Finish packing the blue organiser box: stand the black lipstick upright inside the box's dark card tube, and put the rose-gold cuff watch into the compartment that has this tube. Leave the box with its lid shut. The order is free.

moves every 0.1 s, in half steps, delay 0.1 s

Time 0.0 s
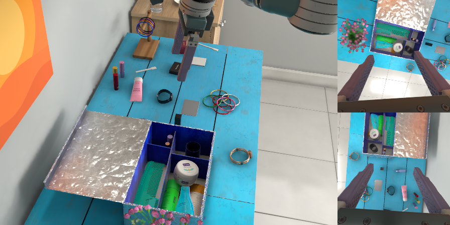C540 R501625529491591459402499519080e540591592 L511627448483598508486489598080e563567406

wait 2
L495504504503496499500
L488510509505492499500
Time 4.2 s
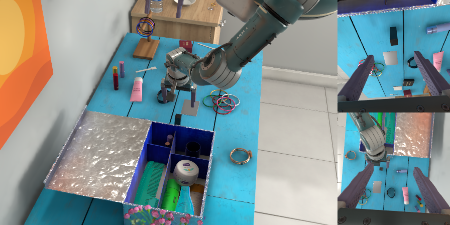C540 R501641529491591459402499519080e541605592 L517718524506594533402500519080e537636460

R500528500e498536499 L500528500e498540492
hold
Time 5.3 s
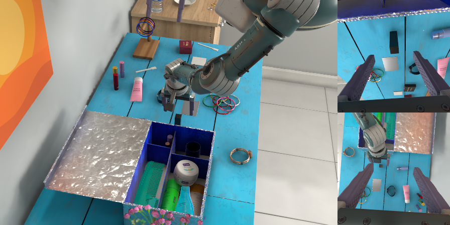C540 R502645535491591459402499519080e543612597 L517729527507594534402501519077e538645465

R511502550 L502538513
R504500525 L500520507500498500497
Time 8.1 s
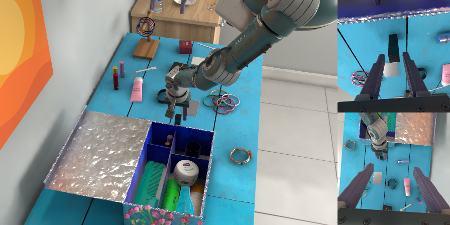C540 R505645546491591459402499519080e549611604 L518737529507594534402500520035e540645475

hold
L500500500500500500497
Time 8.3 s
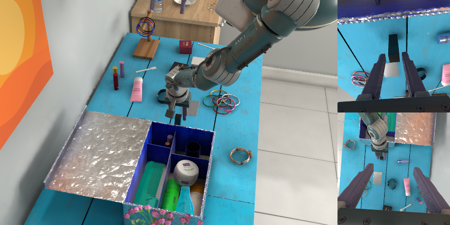C540 R505645546491591459402499519080e549611604 L518737529507594534402500520032e540645475

hold
L500500500500500500497
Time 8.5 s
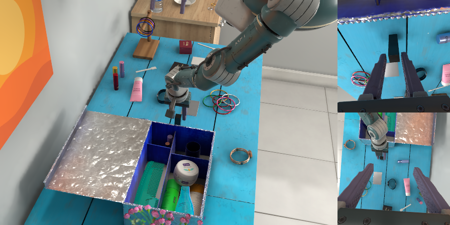C540 R505645546491591459402499519080e549611604 L518737529507594534402500520029e540645475

hold
L500500500500500500497
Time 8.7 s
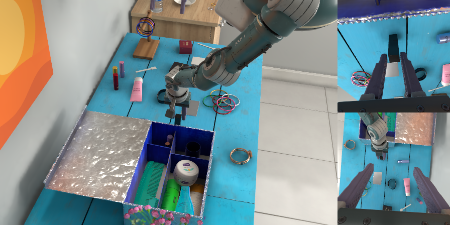C540 R505645546491591459402499519080e549611604 L518737529507594534402500520026e540645475

hold
L500500500500500500497
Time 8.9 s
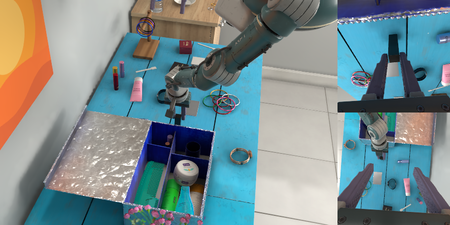C540 R505645546491591459402499519080e549611604 L518737529507594534402500520023e540645475

hold
L500500500500500500497
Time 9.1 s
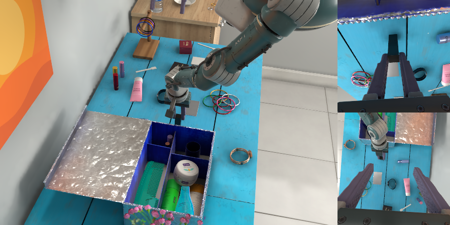C540 R505645546491591459402499519080e549611604 L518737529507594534402500520021e540645475

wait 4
L500480500
L501456498
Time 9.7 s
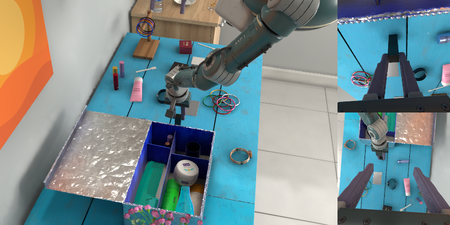C540 R505645546491591459402499519080e549611604 L518737529507594534402501520021e540645475

L500428496
L501408494
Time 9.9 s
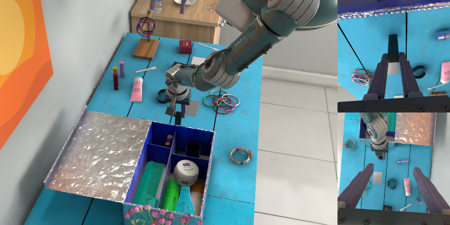C540 R505645546491591459402499519080e549611604 L518733529507594534402500520021e539645470

L502396492
L504396486
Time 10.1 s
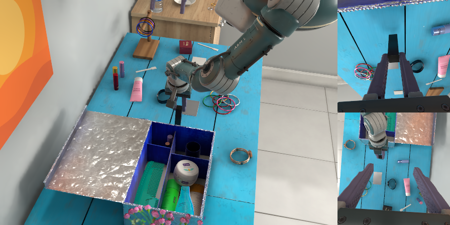C540 R505645546491591459402499519080e549611604 L518724529507594534402500520021e537644464

L510408467500502500500
L515424442500504500500
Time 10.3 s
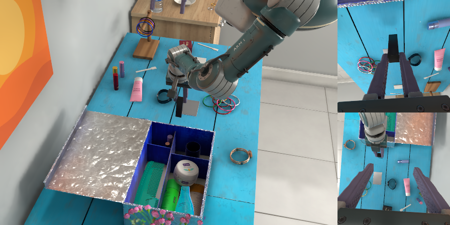C540 R505645546491591459402499519080e549611604 L518714527507594533402500520021e535642458

L525458417501506498500
L528484403501506498500
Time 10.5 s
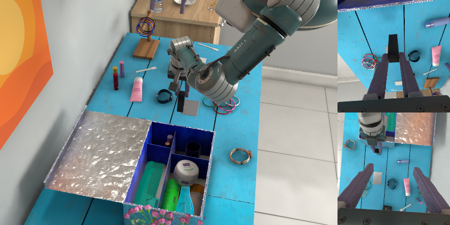C540 R505645546491591459402499519080e549611604 L520705522506594533402499521021e535640450

L530500395501506498500
L531504398499506497500
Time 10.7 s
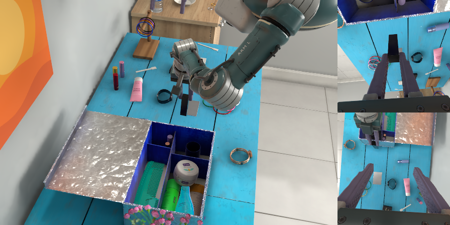C540 R505645546491591459402499519080e549611604 L522703513507594534403499522021e537638441

L526514407499506497500
L523524421500506500500
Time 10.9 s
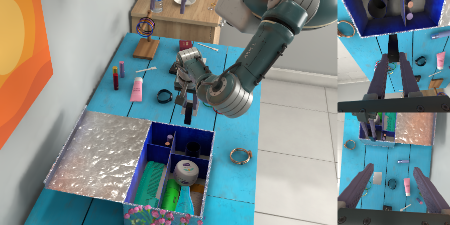C540 R505645546491591459402499519080e549611604 L526704502508594534403500524021e541634432

L516534444
L511536465
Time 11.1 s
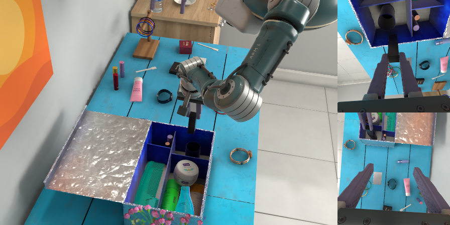C540 R505645546491591459402499519080e549611604 L528706494509594533403500526021e544631426

L504524486498500499500
hold
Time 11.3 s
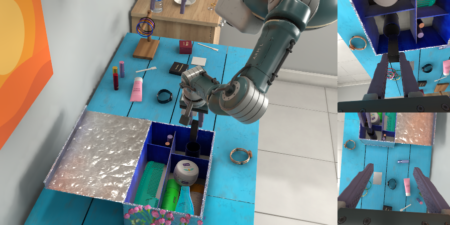C540 R505645546491591459402499519080e549611604 L529709490509594534404500527021e546631424

L500502500
hold
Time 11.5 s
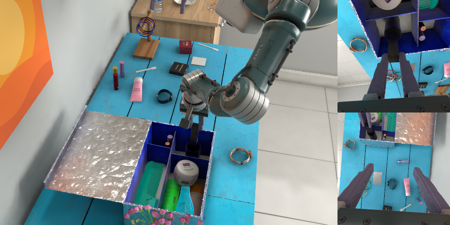C540 R505645546491591459402499519080e549611604 L529711489509594533404500527021e546631424

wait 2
L500516500
L499534497
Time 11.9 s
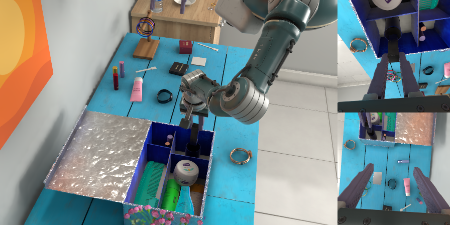C540 R505645546491591459402499519080e549611604 L529711489509594533404500527021e546631424

L499552497
L499560497
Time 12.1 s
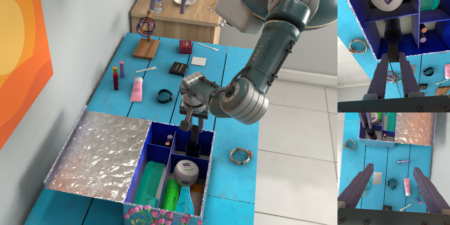C540 R505645546491591459402499519080e549611604 L529714489510594533404500527021e546632425

L500562500
L501556498
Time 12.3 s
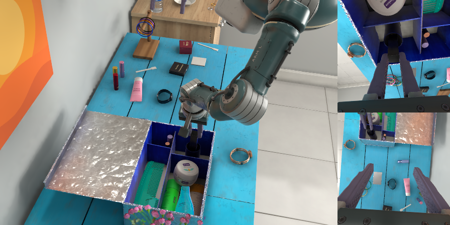C540 R505645546491591460402499519080e549611604 L529720489510594533404500527021e546635428

L500544500
L498532499500500500512
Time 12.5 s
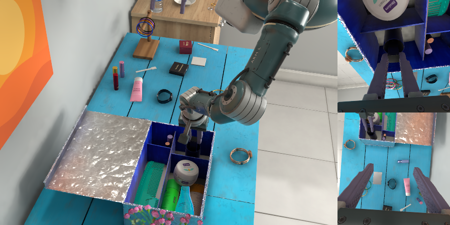C540 R505645546491591460402499519080e549611604 L529726489510594533404501527021e547637430

hold
L499506497
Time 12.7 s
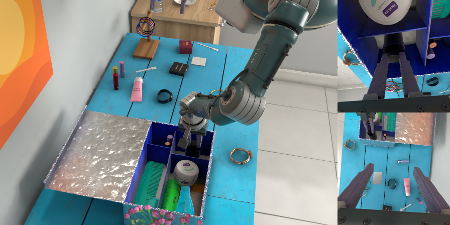C540 R505645546491591460402499519080e549611604 L529729489510594533404501527021e547639432

L500500500
hold
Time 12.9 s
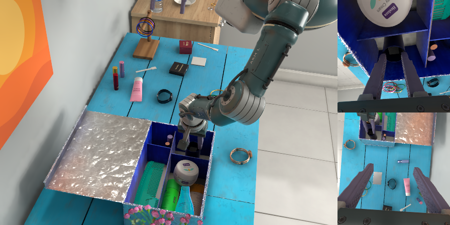C540 R505645546491591459402499519080e549611604 L529730489510594533404501527033e547639432

hold
L500478500e494486487
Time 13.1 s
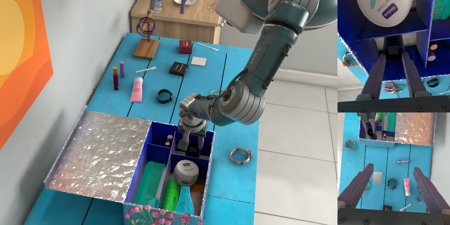C540 R505645546491591459402499519080e549611604 L529730489510594533404501527033e547639432

L503456502500502500510
L517444503499510502500
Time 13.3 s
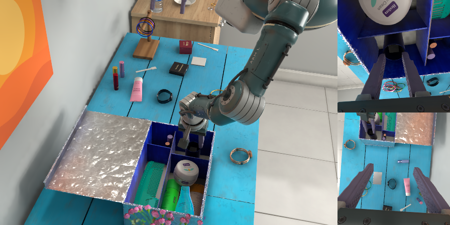C540 R505645546491591459402499519080e549611604 L529727489510594533404500527033e547638432

L537450508496520502517
L554468510495530504500
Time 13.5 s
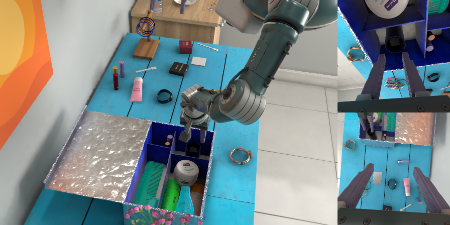C540 R505645546491591459402499519080e549611604 L531722489510594532405500531033e546636429

L562488513495536504525
L568500514494538503500
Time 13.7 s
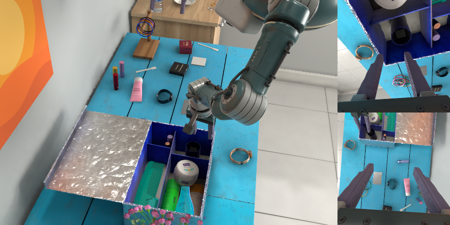C540 R505645546491591459402499519080e549611604 L537719490512595529409499541046e546635428

L568502514493538505514
L568502514493538505500
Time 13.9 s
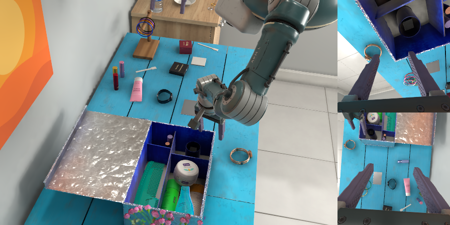C540 R505645546491591459402499519080e549611604 L544719492514596525415499553062e547636428

L566500513493538505508
L564500514494538503500
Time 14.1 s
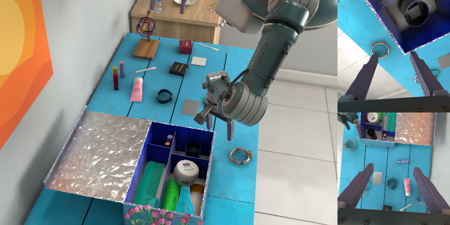C540 R505645546491591459402499519080e549611604 L551719493515597520423499564069e548638430

L565506512494536503506
L563526511495532504500
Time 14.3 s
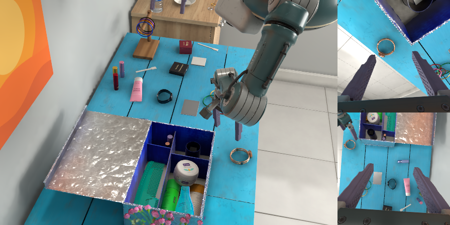C540 R505645546491591460402499519080e549611604 L557719494516597516432499573077e548640432

L558550512495528504500
L541572510496518502500
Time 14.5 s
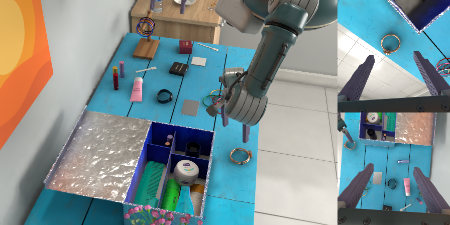C540 R505645546491591460402499519080e549611604 L563722496516598513440499580079e550643435

L527580506
L513572501
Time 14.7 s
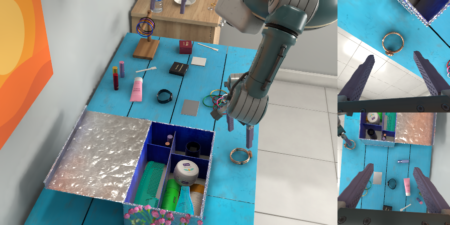C540 R505645546491591460402499519080e549611604 L567730497516598510445500583079e552646440

L509554501
L503530502
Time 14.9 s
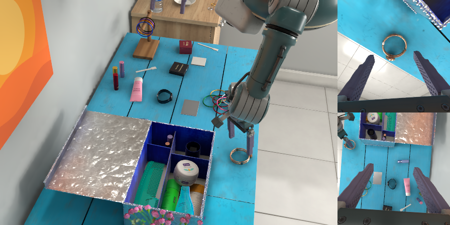C540 R505645546491591460402499519080e549611604 L568737497516598510445500583079e554648443

L500512500
hold
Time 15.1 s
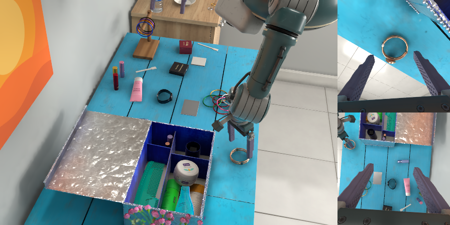C540 R505645546491591460402499519080e549611604 L568740497516598510445500583079e555649445

hold
hold
L503516502499500502500
